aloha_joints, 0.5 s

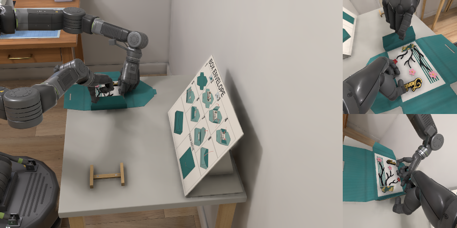R joints 111 31 -106 110 -115 42 -149, 513 1 58, 19 -2 -98, 51 86 8, 21, tips 16 22 106, 17 71 108, 6 43 74, -10 40 66, -21 39 60. L joints 90 23 -82 52 112 -88 -46, 566 130 3, -40 15 -91, -13 97 22, 7, tips 17 -31 106, 18 -63 108, 6 -43 74, -10 -40 66, -22 -40 60. Torso joints 173. Base. Camera 704 -1261 1042, 5 76 -64, 100 -3 4
[1.579, 0.398, -1.428, 0.903, 1.950, -1.529, -0.802, 0.07, 0.017, -0.031, 0.106, 0.018, -0.063, 0.108, 0.006, -0.043, 0.074, -0.010, -0.040, 0.066, -0.022, -0.040, 0.060, 1.937, 0.542, -1.855, 1.919, -2.004, 0.734, -2.604, 0.21, 0.016, 0.022, 0.106, 0.017, 0.071, 0.108, 0.006, 0.043, 0.074, -0.010, 0.040, 0.066, -0.021, 0.039, 0.060, 0.173, 0.000, 0.000, 0.000]

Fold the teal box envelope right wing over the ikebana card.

[1.577, 0.395, -1.434, 0.899, 1.945, -1.529, -0.800, 0.09, 0.017, -0.032, 0.106, 0.017, -0.067, 0.110, 0.006, -0.043, 0.075, -0.010, -0.041, 0.066, -0.021, -0.040, 0.060, 1.943, 0.545, -1.856, 1.890, -1.888, 0.724, -2.676, 0.18, 0.016, 0.022, 0.106, 0.018, 0.063, 0.108, 0.006, 0.043, 0.074, -0.010, 0.040, 0.066, -0.021, 0.039, 0.060, 0.172, 0.000, 0.000, 0.000]
